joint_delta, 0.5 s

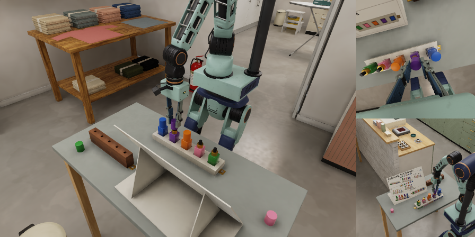R joints -27 22 -26 127 18 33 -12, 401 31 132, 0 0 -100, 1 -100 0, 30. Torso joints 410. Base. Camera 994 540 701, -63 -52 -58, -65 76 2

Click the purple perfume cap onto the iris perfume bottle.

R504510507498508492497489
